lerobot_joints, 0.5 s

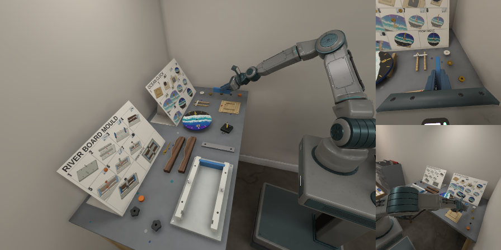R joints 72 53 51 98 1 -1 123, 666 -340 108, 82 -4 -57, 3 -99 10, 11. Torso joints 520. Base. Camera 384 656 704, 38 -65 -66, -90 -43 -9
{"j1.pos": 72.3, "j2.pos": 53.1, "j3.pos": 50.8, "j4.pos": 97.6, "j5.pos": 1.2, "j6.pos": -0.9, "j7.pos": 122.8, "grip.pos": 10, "t1.pos": 519.9, "forward.pos": 0.0, "left.pos": 0.0, "turn_left.pos": 0.0}

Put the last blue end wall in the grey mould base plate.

{"j1.pos": 61.3, "j2.pos": 39.5, "j3.pos": 49.1, "j4.pos": 114.2, "j5.pos": 9.8, "j6.pos": -13.7, "j7.pos": 130.9, "grip.pos": 0, "t1.pos": 519.4, "forward.pos": 0.0, "left.pos": 0.0, "turn_left.pos": 0.0}
